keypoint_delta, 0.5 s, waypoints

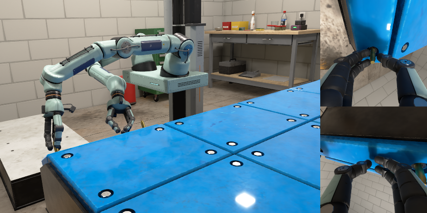R -186 446 1203, 16 56 -82, 92 22 33, 6, tips 0 -16 177, 15 11 175, -15 14 178. L -417 433 1027, 12 85 -52, 57 -49 -67, 17, tips 0 20 177, 15 -19 178, -15 -19 178. Camera 483, -1 28 96, 100 3 0

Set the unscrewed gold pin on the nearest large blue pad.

R506513497482496493522505507t500500500i500543509m500500500 L497501499470498490530502510t500500500i500500500m500500500
